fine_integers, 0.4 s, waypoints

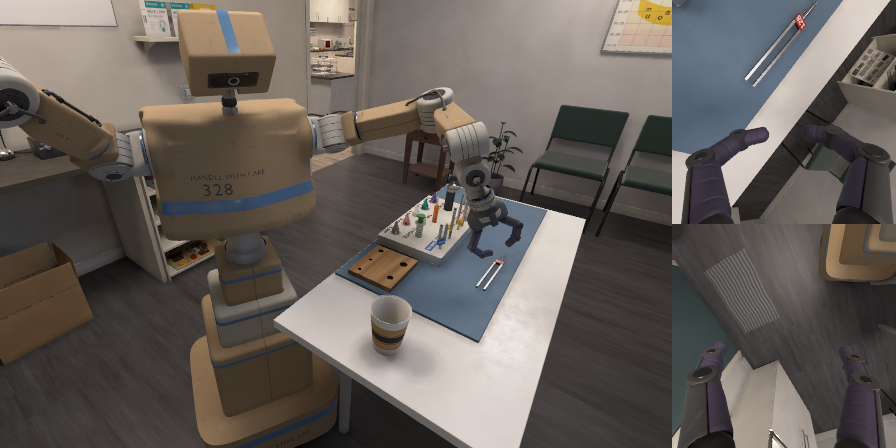R 418 -526 252, 0 0 -100, 0 100 0, 126, tips 0 -74 146, 0 74 147. L 468 547 155, 20 43 -88, 23 85 47, 34, tips 0 28 130, 0 -24 130. Base. Camera 961 -133 634, -79 37 -49, 41 91 2
41756,-52617,25173,-8,-31397,-20,12610,0,-7439,14612,0,7364,14674,46770,54708,15458,4170,28860,7093,3449,0,2756,13015,0,-2352,13039,0,0,0

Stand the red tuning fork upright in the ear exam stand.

41751,-52642,25157,-7,-31393,-25,12610,0,-7436,14613,0,7361,14675,45141,57026,13394,-4672,28697,5794,2923,0,2305,12987,0,-2279,13140,8,-9,-6
